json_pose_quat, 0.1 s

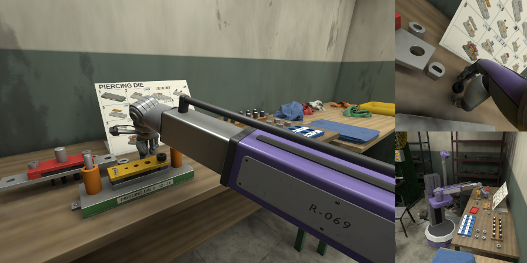R 446 610 15, 1 0 -100, 89 46 1, 41, tips 15 20 122, 24 76 123, 6 75 123, -9 31 79, -18 32 70. Base. Camera -104 337 323, 93 14 -33, 15 -99 0
{"arm": {"position": [0.446, 0.610, 0.015], "rotation": [0.004, 0.522, 0.853, 0.001], "gripper": 0.041, "thumb": [0.015, 0.020, 0.122], "index": [0.024, 0.076, 0.123], "middle": [0.006, 0.075, 0.123], "ring": [-0.009, 0.031, 0.079], "little": [-0.018, 0.032, 0.070]}, "base": [0.000, 0.000, 0.000]}

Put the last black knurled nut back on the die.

{"arm": {"gripper": 0.026, "thumb": [0.015, 0.029, 0.122], "index": [0.024, 0.067, 0.123], "middle": [0.006, 0.070, 0.123], "ring": [-0.009, 0.031, 0.078]}, "base": [0.000, 0.000, -0.001]}
